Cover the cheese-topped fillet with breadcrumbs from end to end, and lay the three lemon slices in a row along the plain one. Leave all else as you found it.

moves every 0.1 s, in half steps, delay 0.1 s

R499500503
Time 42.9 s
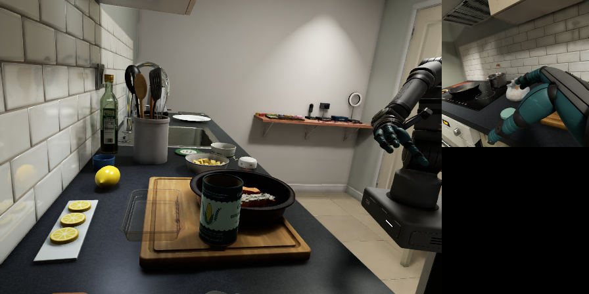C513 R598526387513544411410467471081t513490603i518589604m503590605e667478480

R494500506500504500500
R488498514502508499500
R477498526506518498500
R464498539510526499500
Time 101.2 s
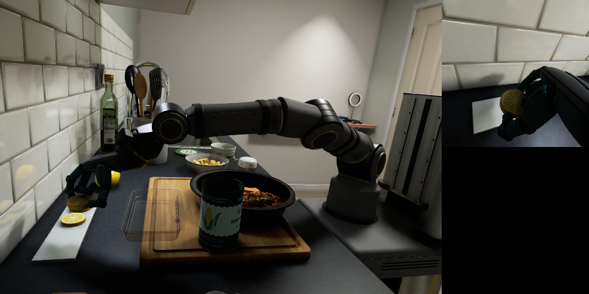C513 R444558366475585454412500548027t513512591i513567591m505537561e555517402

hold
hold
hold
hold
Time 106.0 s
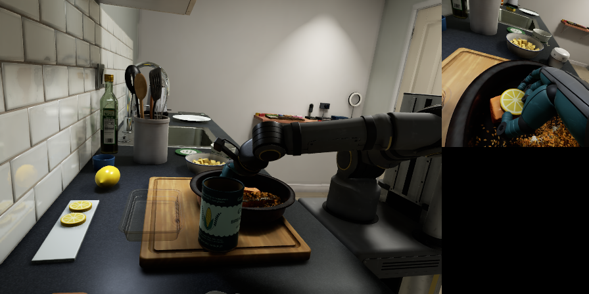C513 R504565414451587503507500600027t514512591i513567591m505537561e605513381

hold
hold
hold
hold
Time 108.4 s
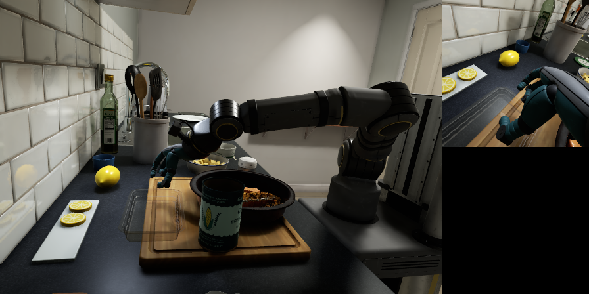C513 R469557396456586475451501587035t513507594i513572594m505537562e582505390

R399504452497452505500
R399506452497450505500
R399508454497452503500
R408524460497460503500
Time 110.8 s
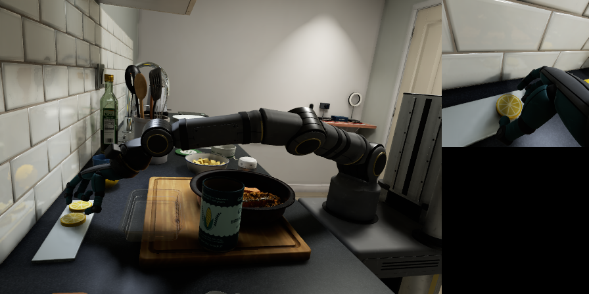C513 R436568380472585455416500554035t513507594i513572594m505537562e549523407

R487538498
R489532499
R494526500
hold
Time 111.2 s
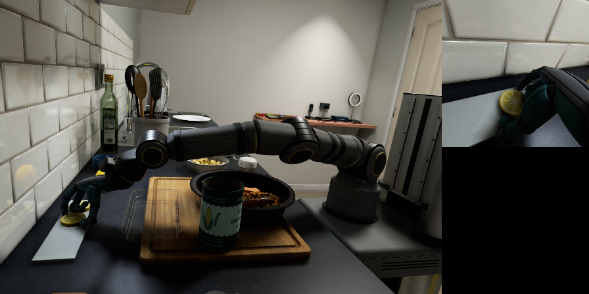C513 R434574379472585455416500554035t513507593i513572594m505537562e547529408

R501510502
Ri499500500
Rt500499500
hold
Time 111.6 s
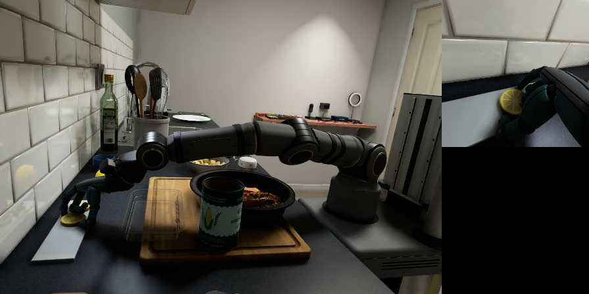C513 R434574379471585455416500554035t514507593i513572594m505537562e546529408

hold
Rt499499501
Ri498500501
hold
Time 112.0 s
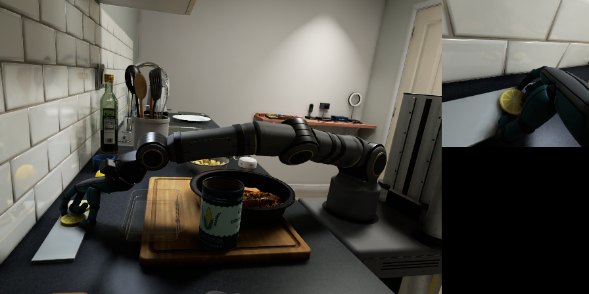C513 R434575379471585455415500553035t514507593i513572594m505537562e546529408

Rt498502499i499497498
Rt499509497i500491497
Rt499507499i500499500
Rt498501499i500501501m500500499
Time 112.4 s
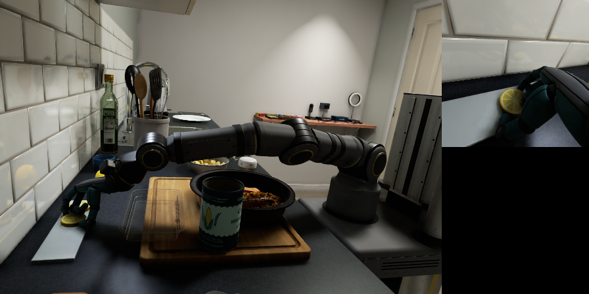C513 R434575379471585455416500554029t514510591i513567592m505537562e546529408

Rt499502499i500499500
hold
hold
hold
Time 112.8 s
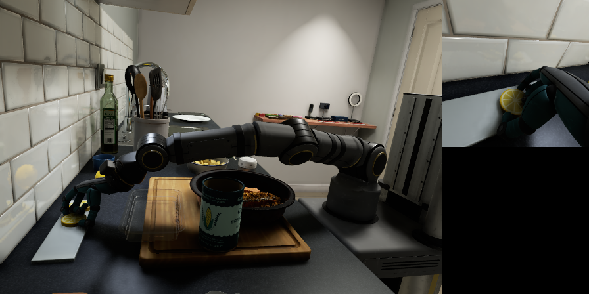C513 R434575379471585455416500554027t513512591i513567591m505537561e546530408

hold
hold
hold
hold
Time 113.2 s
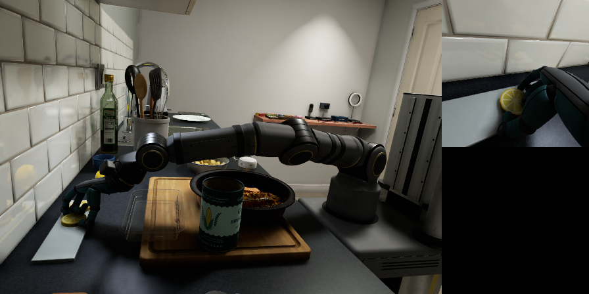C513 R434575379471585455416500554027t513513590i513567591m505537561e546530408

R501494502
R501484502
R506468505
R512452505
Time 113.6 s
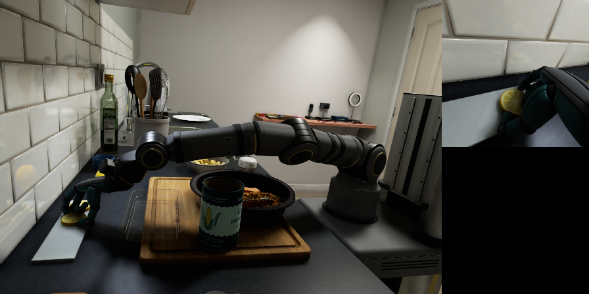C513 R434574379472585455416500554027t513513590i513567592m505537561e546529408

R521440506
R527434506
R527434506
R525442507
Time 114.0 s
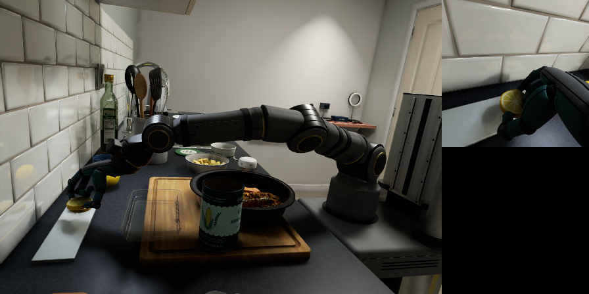C513 R437564380471585455416500554026t513513590i513567592m505537561e550521407

R516462505
hold
hold
hold
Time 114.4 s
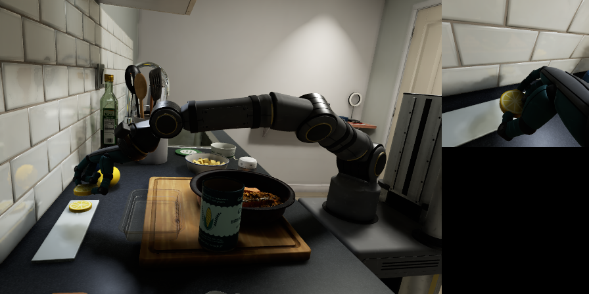C513 R440558380472585455416500554026t513513590i513567592m505537561e553515406

hold
hold
hold
hold
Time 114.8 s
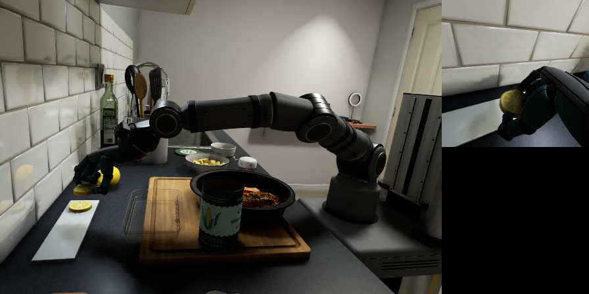C513 R440558381472585455416500554026t513513590i513567592m505537561e553515406

R501498502
hold
hold
hold
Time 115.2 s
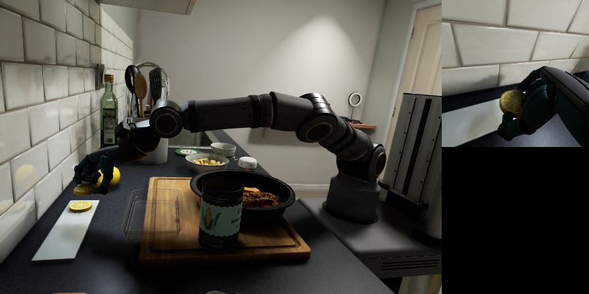C513 R440558381472585455416500554026t513513590i513567592m505537561e553515406

hold
hold
hold
R513498508500506500500
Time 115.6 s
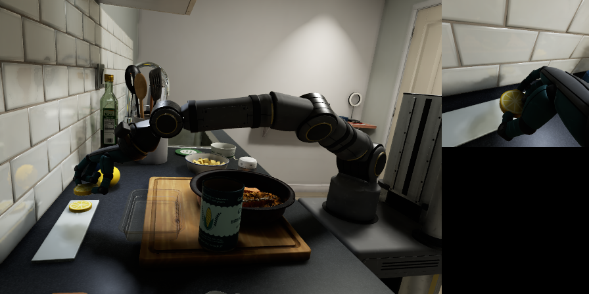C513 R440558381472585455416500554026t513513590i513567592m505537561e553515406

R531498518500514500500
R558496532502524499500
R580494542502534499500
R600492552501542497500e602456445
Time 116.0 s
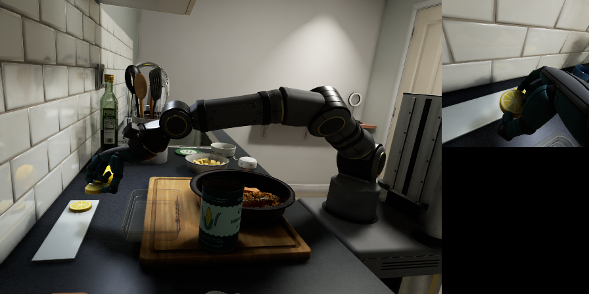C513 R446558384468585458421500561026t513513590i513567592m505537561e558511404

R610492557501546497500
R616492562501550497500
R616492562501550497500
R616492562501550497500
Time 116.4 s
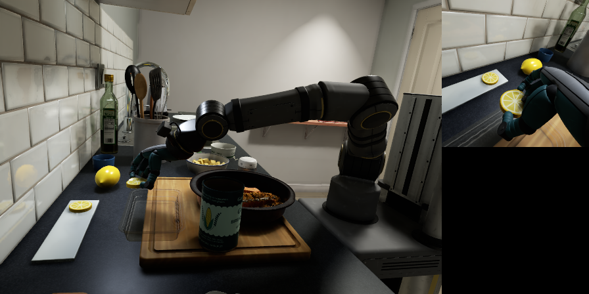C513 R464557393459585468440500580026t513513590i513567592m505537561e576504395

R616492560501550497500
R616494560501552497500
R616494560503552497500
R614494560503550497500
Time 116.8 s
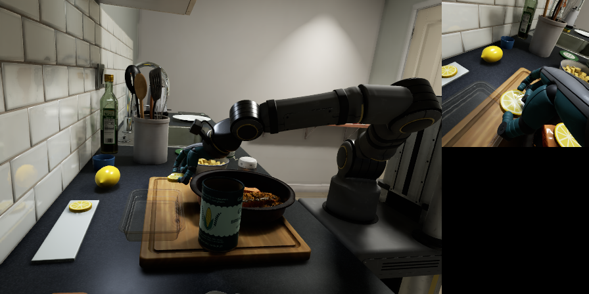C513 R484556404452586481465501594026t513513590i513567592m505537561e593503389

R611492559503550497500
R606494557501548497500
R598496551501544497500
R583510545501538497500
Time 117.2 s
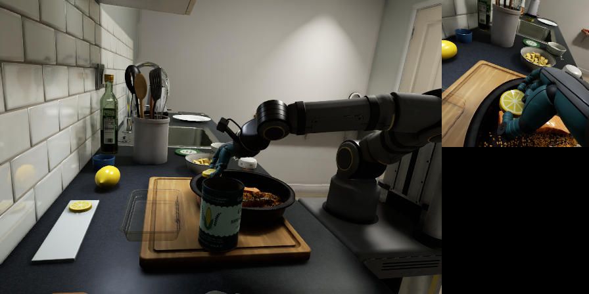C513 R502555414450586496492500600026t513513590i513567592m505537561e607506386

R568524537501530497500
R548538527501522497500
R529544518501514497500
R514542510
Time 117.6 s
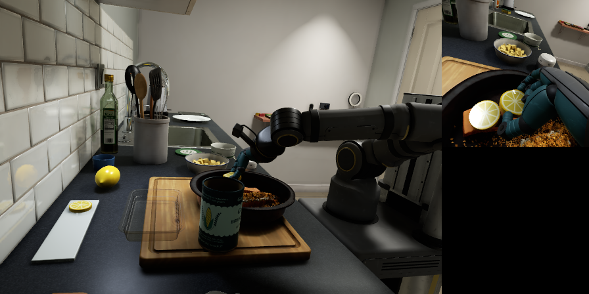C513 R514559420451587505509500600026t513513590i513567592m505537561e614510385

R504534505
R501520502
hold
hold
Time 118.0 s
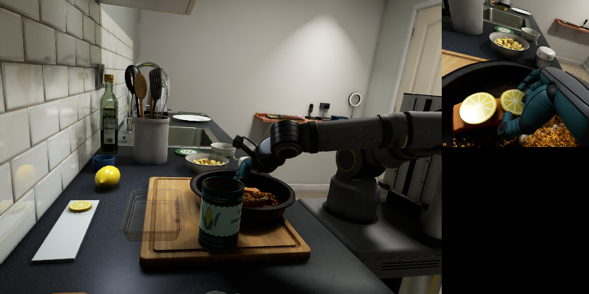C513 R515565420451587506511500599026t513513590i513567592m505537561e614512383

hold
hold
hold
R496500501
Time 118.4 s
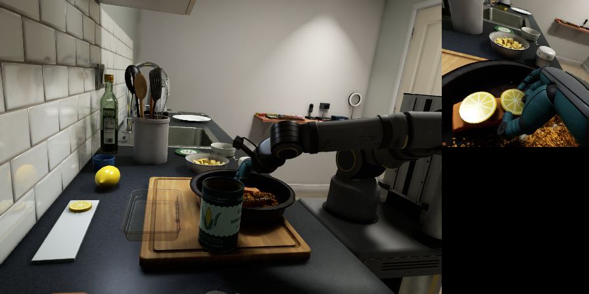C513 R515565420451587506511500599026t513513590i513567592m505537561e614512383

hold
hold
hold
hold
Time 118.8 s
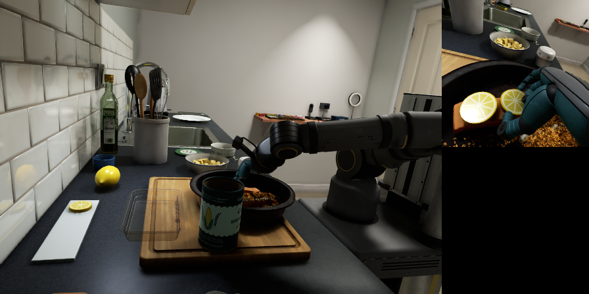C513 R515565420451587506511500599026t513513590i513567592m505537561e614512383

hold
hold
hold
hold
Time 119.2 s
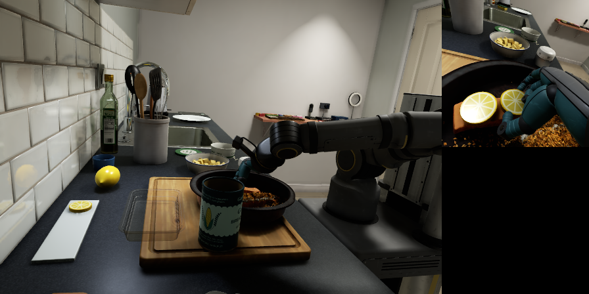C513 R515565420451587506511500599026t513513590i513567592m505537561e614512383

hold
hold
hold
hold
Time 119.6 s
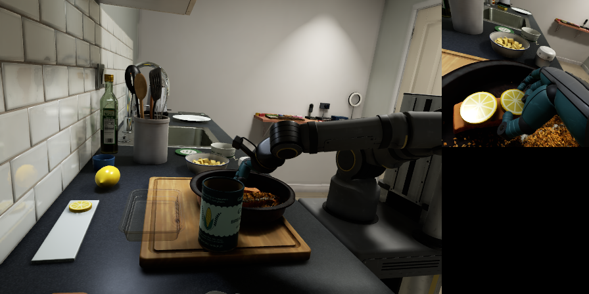C513 R515565420451587506511500599026t513513590i513567592m505537561e614512383

hold
R497498503t500501500i500499500
Rt500499500i500501500
R499494503t499498500i500502500
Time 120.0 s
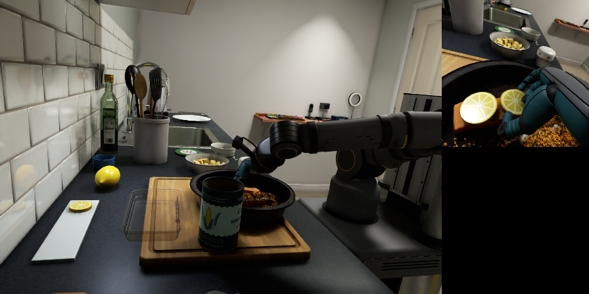C513 R515565420451587506511500599027t513513590i513567592m505537561e614512383

R498484501t499497501i500503500
R498472501t500497501i500503501
R487456498500496500500t502496503i500504503
R473448494500490500500t501497502m500500501
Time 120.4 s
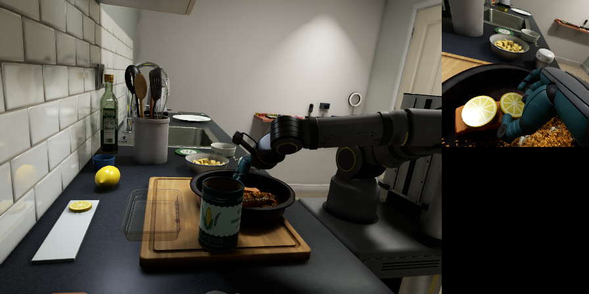C513 R515561420451587506511500599031t513510591i513570592m505537561e614511384

R443458487500480500500
R415476477498468501500t499499501
R392492471499460503500
R382500466499454503500
